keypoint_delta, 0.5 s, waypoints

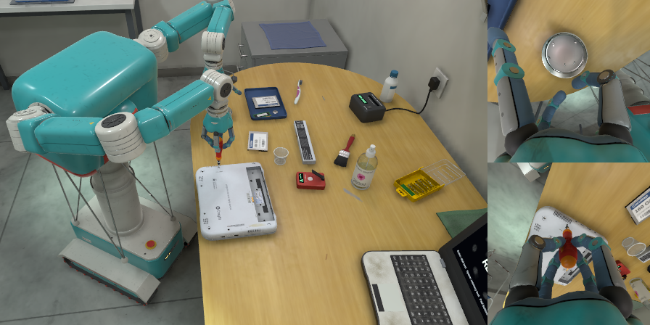R -52 796 899, 2 100 1, 99 -2 -10, 17, tips 0 -16 121, 14 0 122, 0 14 122, -16 0 122. L -84 837 1212, 0 100 0, 16 0 -99, 17, tips 0 15 111, 93 0 111, 0 -15 112, -96 0 108. Base. Camera 1674, 2 69 72, 100 -3 0

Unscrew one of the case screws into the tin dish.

R499503497523501483471501529t500529478i462507465m504460462r539508467 L500500500500500505502500496i503500497m500500500r500500500 B500500500
